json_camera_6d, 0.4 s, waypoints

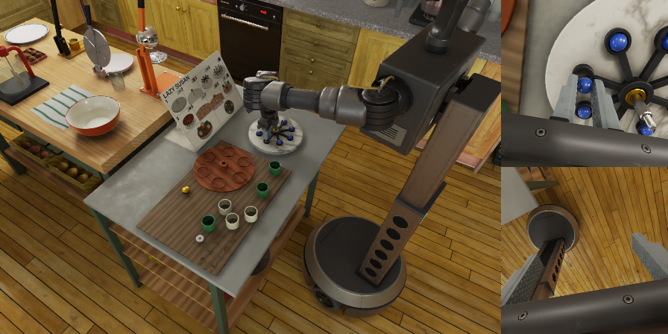R 635 -651 1437, 0 67 75, 68 -54 49, 110. L 75 -144 1570, 0 67 74, 46 -66 60, 18. Base. Camera 1138, 0 -67 -75
{"right": {"position": [0.635, -0.651, 1.437], "rotation": [-0.729, -0.511, 0.456, 0.685, -0.543, 0.486], "gripper": 0.110}, "left": {"position": [0.075, -0.144, 1.570], "rotation": [-0.889, -0.341, 0.307, 0.459, -0.660, 0.595], "gripper": 0.018}, "base": [0.000, 0.000, 0.000]}

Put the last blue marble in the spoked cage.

{"right": {"position": [0.634, -0.650, 1.436], "rotation": [-0.729, -0.511, 0.456, 0.685, -0.543, 0.486], "gripper": 0.110}, "left": {"position": [0.074, -0.140, 1.573], "rotation": [-0.888, -0.344, 0.305, 0.460, -0.662, 0.592], "gripper": 0.016}, "base": [0.000, 0.000, 0.000]}
